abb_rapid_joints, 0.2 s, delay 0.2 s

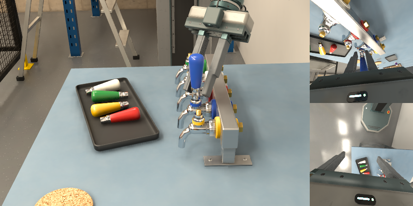R joints 119 45 -90 118 -63 98 -106, 478 -211 361, 0 0 -100, 0 100 0, 128. L joints 69 23 -67 78 52 -63 24, 844 68 106, 57 -29 -77, 47 88 1, 30. Torso joints 738. Camera 1564 73 471, -87 -11 -48, -11 99 -4
T_ROB_R: MoveAbsJ [118.8,45.5,-90.3,117.7,-62.7,98.1,-105.8], vmax, fine, tool0;
T_ROB_R: g_MoveTo 128.0;
T_ROB_L: MoveAbsJ [68.9,22.8,-67.4,78.1,51.7,-62.7,24.1], vmax, fine, tool0;
T_ROB_L: g_MoveTo 30.0;
Set_torso [737.5];

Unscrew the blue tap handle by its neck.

T_ROB_L: MoveAbsJ [71.3,21.1,-63.1,58.1,85.3,-62.6,-34.6], vmax, fine, tool0;
